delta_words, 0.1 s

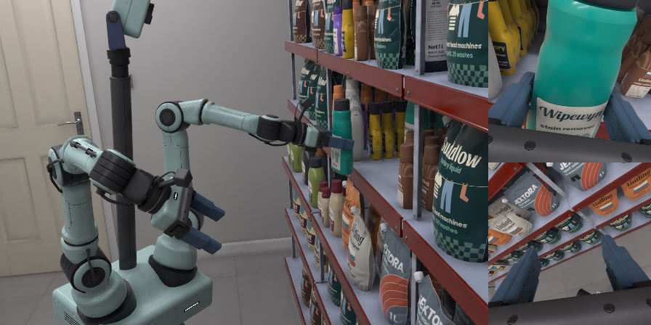R -86 385 906, 72 65 24, -8 42 -90, 72. L 265 360 1437, 96 26 10, 10 2 -99, 79. Camera 1558, -2 27 96, 100 7 0

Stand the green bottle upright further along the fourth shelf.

R right 0 L right 39 up 5 away 21 tipaway 0 close 10
